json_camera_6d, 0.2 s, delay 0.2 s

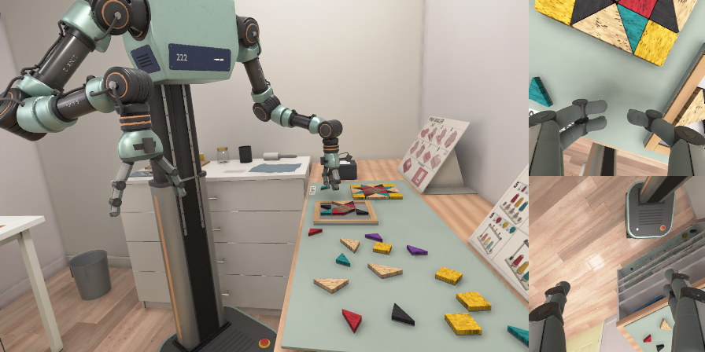R -248 49 645, 8 97 23, 66 -23 72, 126, tips 0 -75 146, 12 74 147, -12 74 147. L 268 51 1175, 8 97 23, 13 22 -97, 24, tips 0 21 129, 12 -20 130, -12 -20 130. Base. Camera 390, -8 -97 -24
{"right": {"position": [-0.248, 0.049, 0.645], "rotation": [-0.749, -0.093, 0.656, 0.657, -0.230, 0.718], "gripper": 0.126, "thumb": [0.000, -0.075, 0.146], "index": [0.012, 0.074, 0.147], "middle": [-0.012, 0.074, 0.147]}, "left": {"position": [0.268, 0.051, 1.175], "rotation": [0.988, -0.111, 0.111, 0.133, 0.223, -0.966], "gripper": 0.024, "thumb": [0.000, 0.021, 0.129], "index": [0.012, -0.020, 0.130], "middle": [-0.012, -0.020, 0.130]}, "base": [0.000, 0.000, 0.000]}

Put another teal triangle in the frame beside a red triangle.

{"right": {"position": [-0.247, 0.049, 0.645], "rotation": [-0.749, -0.093, 0.656, 0.657, -0.230, 0.718], "gripper": 0.126, "thumb": [0.000, -0.075, 0.146], "index": [0.012, 0.074, 0.147], "middle": [-0.012, 0.074, 0.147]}, "left": {"position": [0.261, 0.031, 1.270], "rotation": [0.929, -0.160, 0.333, 0.360, 0.189, -0.914], "gripper": 0.025, "thumb": [0.000, 0.022, 0.130], "index": [0.012, -0.019, 0.130], "middle": [-0.012, -0.019, 0.130]}, "base": [0.000, 0.000, 0.000]}
